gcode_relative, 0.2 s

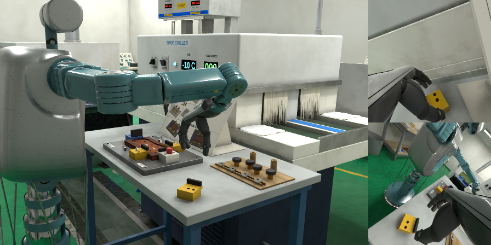R 314 -519 153, 0 0 -100, -17 99 0, 64, tips 16 7 124, 21 86 126, 4 86 125. L 721 247 60, 13 -35 -93, -94 -34 0, 68, tips 15 -5 125, 21 -88 125, 4 -88 125. Base. Camera -230 -1279 442, 54 81 -23, 83 -55 1

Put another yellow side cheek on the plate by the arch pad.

T1 G91 G1 X0.0 Y0.0 Z0.0 A0.0 B0.0 C0.0 S64.2
T2 G91 G1 X0.1 Y-0.1 Z-17.1 A0.0 B0.0 C0.0 S68.2
